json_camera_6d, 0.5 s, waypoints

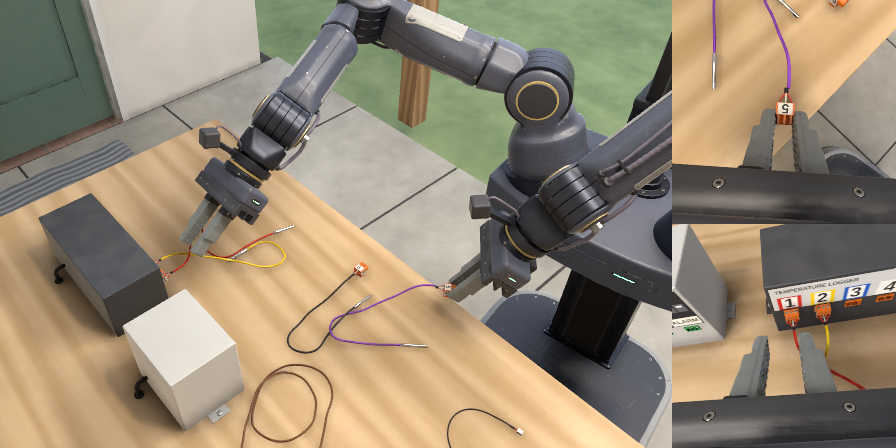R -213 27 953, -59 81 4, -63 -49 61, 25. L 181 94 934, -53 56 63, 15 -67 72, 14. Camera 767, 0 -72 -69
{"right": {"position": [-0.213, 0.027, 0.953], "rotation": [-0.511, -0.332, -0.793, -0.625, -0.490, 0.608], "gripper": 0.025}, "left": {"position": [0.181, 0.094, 0.934], "rotation": [-0.834, -0.478, -0.275, 0.148, -0.674, 0.724], "gripper": 0.014}}

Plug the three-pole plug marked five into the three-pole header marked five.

{"right": {"position": [-0.147, -0.053, 0.891], "rotation": [-0.765, -0.340, -0.547, -0.426, -0.370, 0.826], "gripper": 0.025}, "left": {"position": [0.206, 0.021, 0.944], "rotation": [-0.621, -0.758, -0.201, 0.440, -0.549, 0.711], "gripper": 0.000}}
